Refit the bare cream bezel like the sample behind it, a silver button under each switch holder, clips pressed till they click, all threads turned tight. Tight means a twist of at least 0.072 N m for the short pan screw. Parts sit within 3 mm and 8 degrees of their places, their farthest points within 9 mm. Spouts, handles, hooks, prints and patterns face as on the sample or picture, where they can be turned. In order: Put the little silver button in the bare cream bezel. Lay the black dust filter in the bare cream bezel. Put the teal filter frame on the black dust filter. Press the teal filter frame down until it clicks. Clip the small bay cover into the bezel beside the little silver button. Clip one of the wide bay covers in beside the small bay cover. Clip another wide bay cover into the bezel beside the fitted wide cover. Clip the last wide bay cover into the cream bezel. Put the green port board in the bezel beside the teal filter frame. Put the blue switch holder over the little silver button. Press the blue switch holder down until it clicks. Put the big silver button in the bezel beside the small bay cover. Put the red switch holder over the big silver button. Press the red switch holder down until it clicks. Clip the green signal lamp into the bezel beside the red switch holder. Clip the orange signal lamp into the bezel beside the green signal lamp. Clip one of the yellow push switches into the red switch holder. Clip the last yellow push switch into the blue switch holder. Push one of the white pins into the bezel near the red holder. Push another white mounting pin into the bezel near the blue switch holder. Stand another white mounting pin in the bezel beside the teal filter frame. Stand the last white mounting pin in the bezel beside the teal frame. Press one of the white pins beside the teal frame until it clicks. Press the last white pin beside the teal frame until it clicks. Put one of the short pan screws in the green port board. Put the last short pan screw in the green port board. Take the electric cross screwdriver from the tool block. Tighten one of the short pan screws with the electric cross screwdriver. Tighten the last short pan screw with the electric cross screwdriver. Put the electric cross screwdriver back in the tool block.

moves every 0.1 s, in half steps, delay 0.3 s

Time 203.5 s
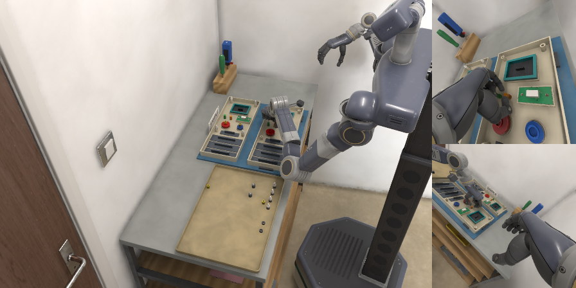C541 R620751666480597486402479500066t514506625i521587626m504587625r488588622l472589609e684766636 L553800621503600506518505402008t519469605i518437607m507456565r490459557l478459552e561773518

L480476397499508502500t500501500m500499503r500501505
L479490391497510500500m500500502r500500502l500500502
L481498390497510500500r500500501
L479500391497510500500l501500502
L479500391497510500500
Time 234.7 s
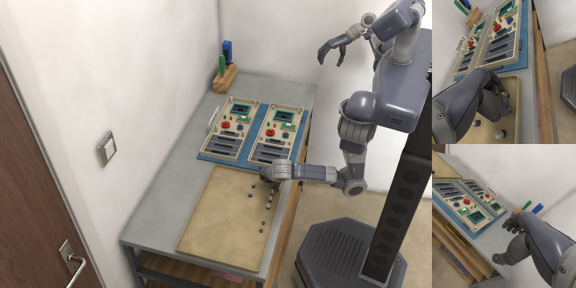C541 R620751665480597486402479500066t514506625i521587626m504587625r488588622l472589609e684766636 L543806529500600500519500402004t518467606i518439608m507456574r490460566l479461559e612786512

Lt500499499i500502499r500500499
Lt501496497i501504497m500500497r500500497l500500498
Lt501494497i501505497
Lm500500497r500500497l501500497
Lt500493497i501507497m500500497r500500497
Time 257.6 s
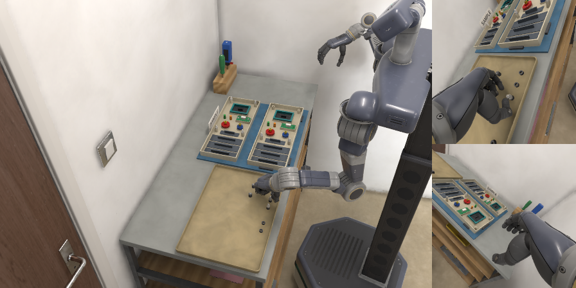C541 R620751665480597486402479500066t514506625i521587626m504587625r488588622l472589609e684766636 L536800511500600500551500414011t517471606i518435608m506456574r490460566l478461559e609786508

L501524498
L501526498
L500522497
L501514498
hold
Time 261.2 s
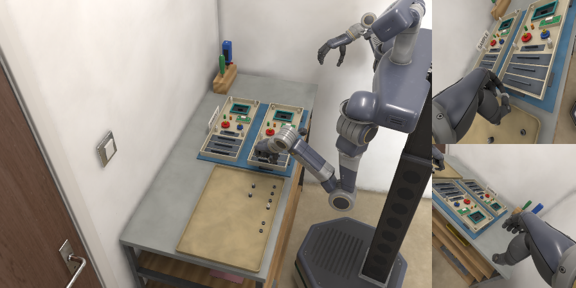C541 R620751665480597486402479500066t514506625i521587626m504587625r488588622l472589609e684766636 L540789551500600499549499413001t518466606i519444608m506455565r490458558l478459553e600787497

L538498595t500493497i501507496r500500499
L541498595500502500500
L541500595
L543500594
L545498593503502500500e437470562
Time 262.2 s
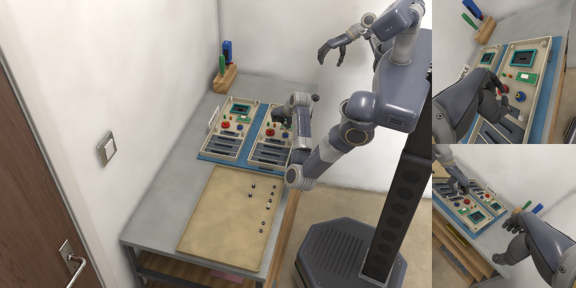C541 R620751666480597486402479500066t514506625i521587626m504587625r488588622l472589609e684766636 L562789604500600499546499411001t517466606i519444608m506455563r490457556l478458551e564776510

L551502588501502498500
L551506585501502498500
L551514582e517464572
L547524574503502500500
L534534552
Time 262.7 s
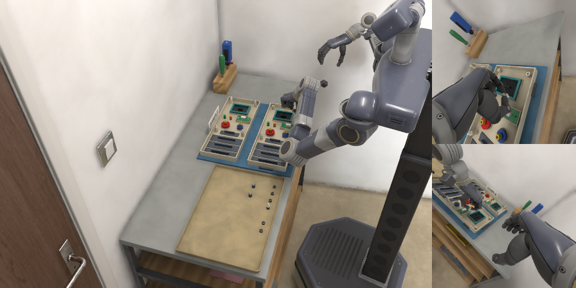C541 R620751666480597486402479500066t514506625i521587626m504587625r488588622l472589609e684766636 L575790629500600499545499411001t517466606i519444608m506455563r490457556l478458551e561767534

L520538530
L507526511
Lt501494497i501506497
Lt501497498i501504498
Li501503498m500500501r500500501
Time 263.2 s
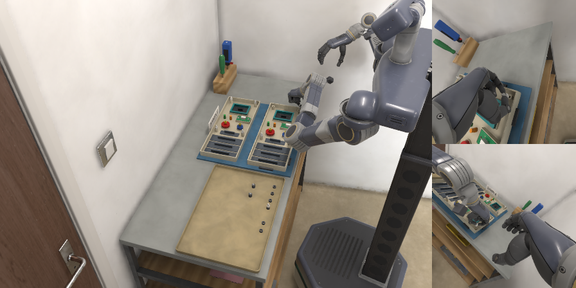C541 R620751666480597486402479500066t514506625i521587626m504587625r488588622l472589609e684766636 L585797644500600500544500410001t517466606i519444608m506455563r490457556l478458551e567761548

Lt500497499l501501501
Lm500500502r500500502
Ll501501501
L500498494
hold
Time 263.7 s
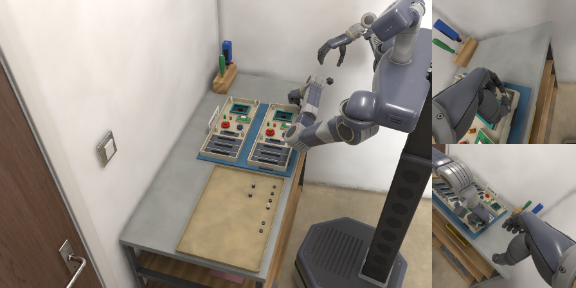C541 R620751666480597486402479500066t514506625i521587626m504587625r488588622l472589609e684766636 L585798644500600500544500410001t518466606i519444608m506455564r490457557l478459552e568761548

L500498497
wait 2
L500500500499500504500
L497502500496500507500
L497504500
L500504500
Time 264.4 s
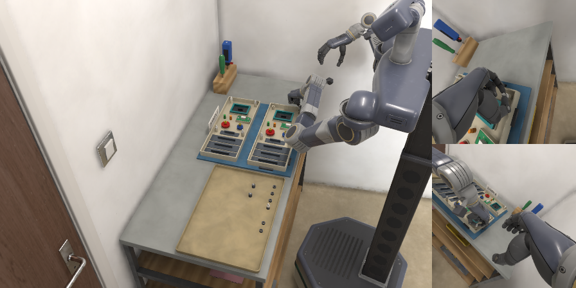C541 R620751666480597486402479500066t514506625i521587626m504587625r488588622l472589609e684766636 L585798644500600500544500410001t517466606i519444608m506455565r490457558l479459553e568761548

L500506497
L501506496
hold
Li500504498
Lt501496498m500500499r500500499
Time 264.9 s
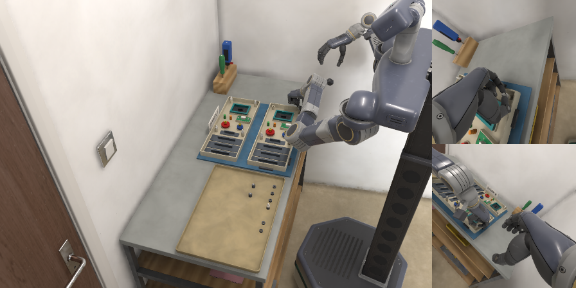C541 R620751666480597486402479500066t514506625i521587626m504587625r488588622l472589609e684766636 L584799645497600499544500410001t517466606i519444608m506455565r490457558l479459553e568761549

Lt501495498i501505498r500500498l500499499
Lt501492496i501508496r500500499
Lt502482490i503516490m500500501l500500501
Lt504473481i506524481l500500501
Lt505471478i507526478m500500499l501500500
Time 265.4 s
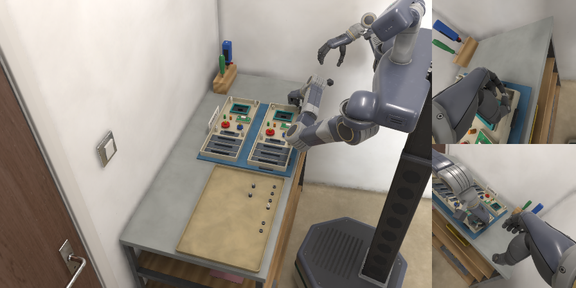C541 R620751666480597486402479500066t514506625i521587626m504587625r488588622l472589609e684766636 L584799645497600499544500410001t517466606i519444608m506455565r490457558l479459552e568761549

Lt505470477i507527477r500500499l500500499
hold
Lm500500499
Li507528476l500499499
hold
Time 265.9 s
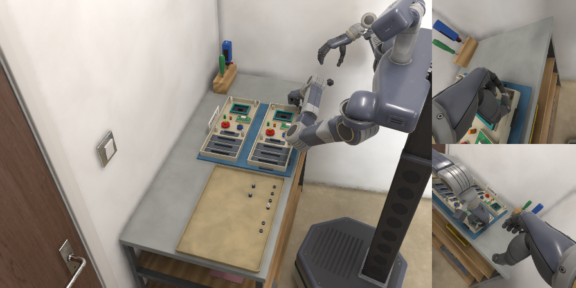C541 R620751665479597486402479500066t514506625i521587626m504587625r488588622l472589609e684766636 L584799645497600499544500410001t517465606i518443608m506455564r490458557l478459552e568761549

L500504497
L500510497
L501516496
L501520496
L502526494
L502528494
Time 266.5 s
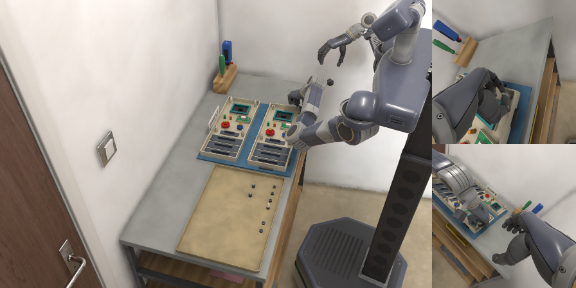C541 R620751665479597486402479500066t514506625i521587626m504587625r488588622l472589609e684766636 L584799645497600499544500410000t517464606i518443609m506455563r490458556l478458551e568761548

L502530491t505473481i508530474r499499499
L502532491497500500500
L502534491
Lt505475484i508531476
hold
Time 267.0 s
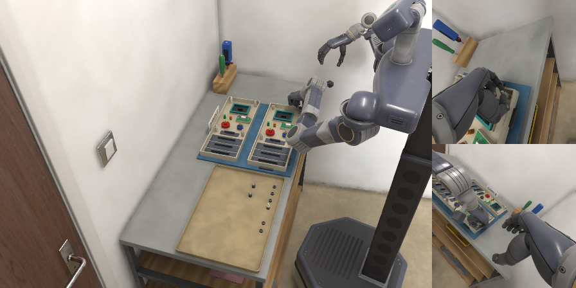C541 R620751665479597486402479500066t514506625i521587626m504587625r488588622l472589609e684766636 L584801644497600500544502410000t517462603i518440609m506455563r490457556l478458551e569762548

hold
L502538491
L502542491
hold
Lt505476487
hold
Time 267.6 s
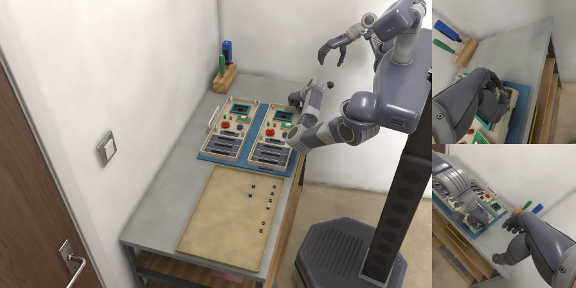C541 R620751665479597486402479500066t514506625i521587626m504587625r488588622l472589609e684766636 L585801644496600501543503410000t517461601i518439607m506455563r489457556l478458551e569763547

hold
L503540490
L505538488
L504538485
L506538484
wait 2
L503524490t504479489i507532480m500499499
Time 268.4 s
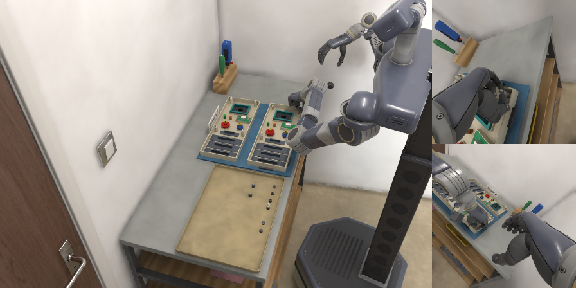C541 R620751665479597486402479500066t514506625i521587626m504587625r488588622l472589609e684766636 L585801644496600502543504410000t517461601i518438607m506455563r489457556l478458551e569763547

L501510496t504482492i506529484
L500496500t503486495i505526487l500500499
L497486503t502489496i504522490m500500499
L499488502t502491496i503517491
Lt502490494i503514492l501500500
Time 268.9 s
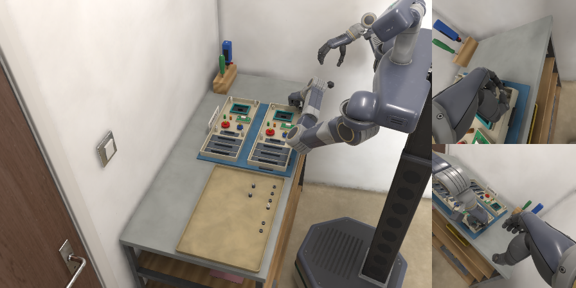C541 R620751666480597486402479500066t514506625i521587626m504587625r488588622l472589609e684766636 L585801644496600500544502410000t517461603i518439609m506454562r489457556l478458551e569763547

Lt501493495i501509494
Lt501495496i501507496
Lt501496497i501505497m500500501l500500501
Li501504498m500501502r500500501l501501501
Lr500501501l501501502
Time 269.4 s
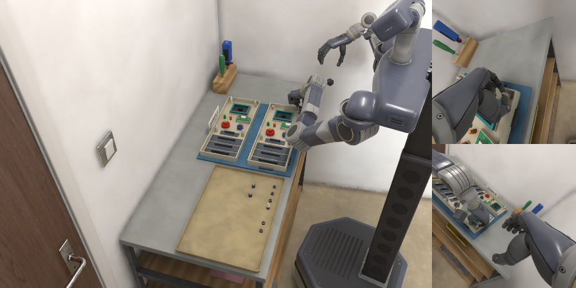C541 R620751665480597486402479500066t514506625i521587626m504587625r488588622l472589609e684766636 L584799645497600499544500410001t517465606i518443609m506455562r489457556l478458550e569761549

L501502496m500501502r500501501
Lm500500502r500501501
hold
Lt500494497
Lt500493496m500500499
L500502497t501492496i501506498r500499499l500500499
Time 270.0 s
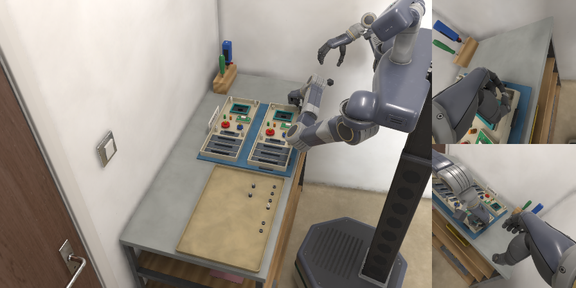C541 R620751666480597486402479500066t514506625i521587626m504587625r488588622l472589609e684766636 L584799645497600499544500410001t518465606i519443609m506456565r490458557l478459552e569761549

L500504497t501491495m500500498
L501504496t500496498i500503499m500500499
Lt500501500i500500499m500500501r500501501l500500501
Lt500502500i500499499r500501501
Lt500504501i500498500
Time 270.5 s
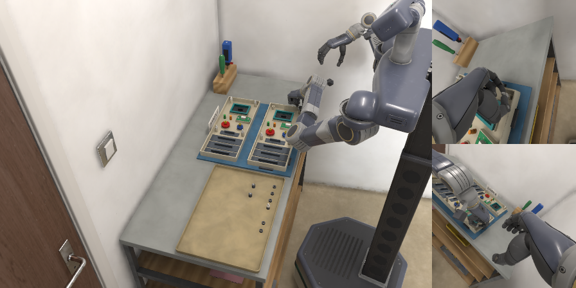C541 R620751666480597486402479500066t514506625i521587626m504587625r488588622l472589609e684766636 L584799645497600499544500410000t517464605i519442609m506455563r490457557l478459551e569761549

Lt500505501i500496501
hold
Lt500501500i499496499m500501503r500500502l501500502
Li499498499m500501506r500500503l500500503
Lm500500506r500500504l501502505
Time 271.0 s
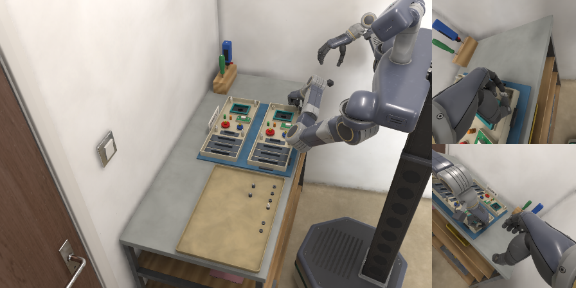C541 R620751666480597486402479500066t514506625i521587626m504587625r488588622l472589609e684766636 L584800644497600498544500410006t517469606i518439609m506455565r490458558l478459552e569762548

L500502497m500500505r500500503l500501503
Lt501496501i501505500m500500504r500502505l501501504
hold
Lt500496500i501506499
Li501506500
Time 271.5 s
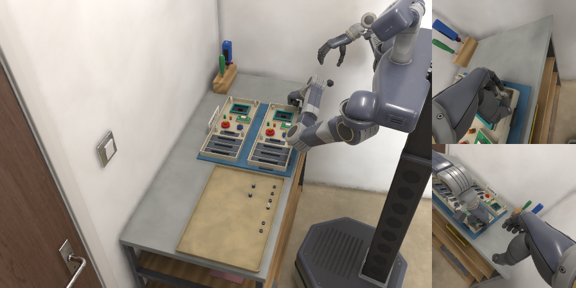C541 R620751666480597486402479500066t514506625i521587626m504587625r488588622l472589609e684766636 L584800644497600499544500410007t517469606i518437608m506456572r490458562l478460557e569762548

Lt500501499i500502499
Lt500498497i500503497m500500498r500499498l500500498
Lt501494496i501505496m500500497r500500497
Lm500500497r500500497l501500497
Lt501494498i501506498m500500497r500500497
